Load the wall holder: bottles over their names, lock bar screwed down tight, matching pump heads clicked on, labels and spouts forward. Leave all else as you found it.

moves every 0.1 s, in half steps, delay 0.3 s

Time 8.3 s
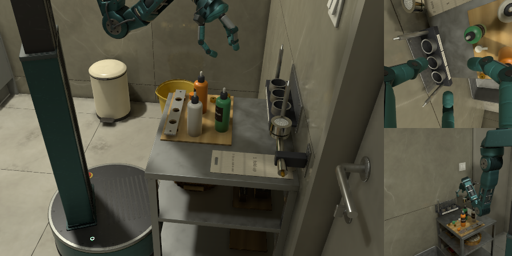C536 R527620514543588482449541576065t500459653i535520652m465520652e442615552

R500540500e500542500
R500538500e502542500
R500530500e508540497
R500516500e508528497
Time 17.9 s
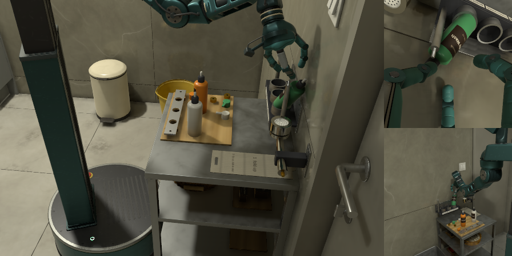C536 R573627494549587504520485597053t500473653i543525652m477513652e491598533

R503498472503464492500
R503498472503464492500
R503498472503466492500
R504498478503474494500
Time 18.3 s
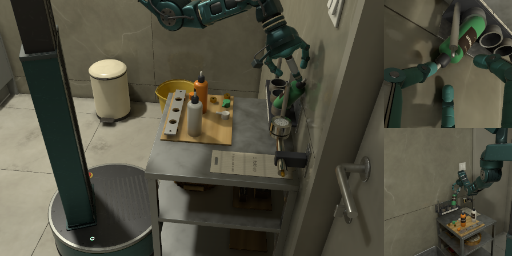C536 R574626488550584519492483598053t500473653i543525652m477513652e489597525

R503498486502482496500
R501498494
hold
hold
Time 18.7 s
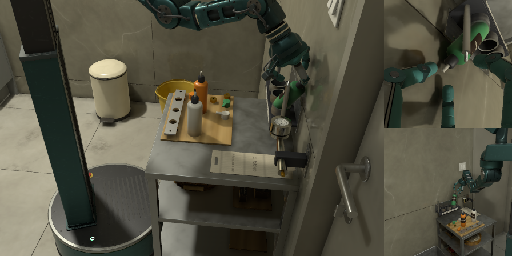C536 R575626483549581533469481593053t500473653i543525652m477513652e488592517

R500502502500500500500
R503512506
R505524512498500500500
R506534518
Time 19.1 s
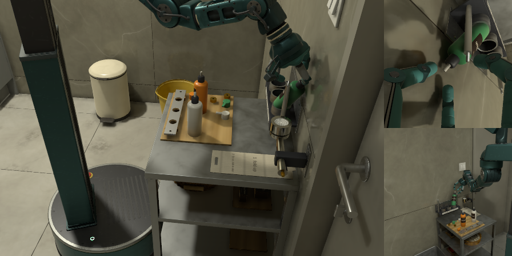C536 R575625483548581533467482593053t500473653i543525652m477513652e488591515

R508536521
R508528517
R503522510
R503518506498500498500
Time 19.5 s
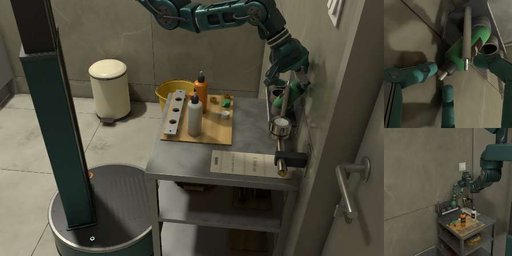C536 R576630485548581533467482593053t500473653i543525652m477513652e487593517

R503516508
R503508506500500500500
hold
hold
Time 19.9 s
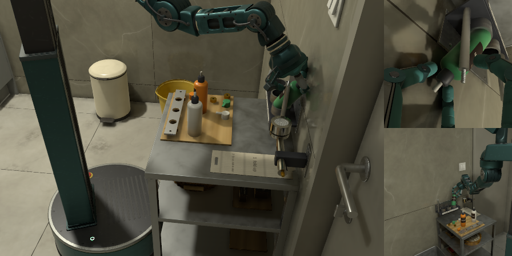C536 R577636488549581532467483593053t500473653i543525652m477513652e487595519

hold
Rt500509500m506497501
hold
Rm506496500
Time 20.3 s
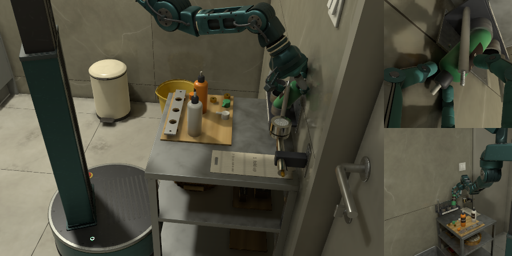C536 R577636489548581532467483593053t500473653i543525652m477513652e487595520

Rm505497499
Rm507496498
Rt500501499m510494496
Rt500502499
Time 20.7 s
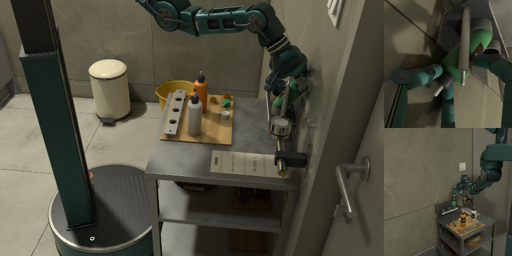C536 R577636489549581533467483593044t500481653i543525652m481511654e487595520

Rt500503499m511494494
Rt500505499m511494495
Rt500506498m511494494
Rt500507498
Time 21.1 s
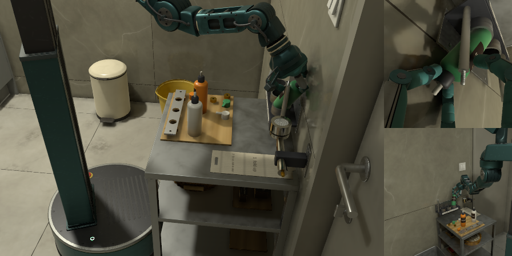C536 R577636489549581532467483593042t500481653i543525652m483510653e487595520

Rt500508497
hold
R496498502496500500500
R497496506492498501500
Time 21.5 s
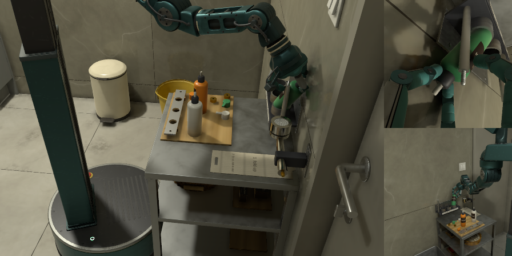C536 R578636489549581532467483593042t500481653i543525652m484509653e487595520

R497494510490498499500
R497492512490498499500t500500499m501499500
R497492514490498499500
R499492512490496499500t500501499m502499500
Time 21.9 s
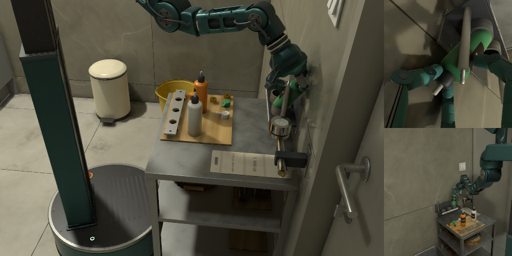C536 R577636489548582530466486593041t500482653i543525652m484509652e487596521

R497492510490496499500t500503499m504498499
R495492511490494499500t500505498m505497498
R493494511492494499500t500506498
R495492511492494497500
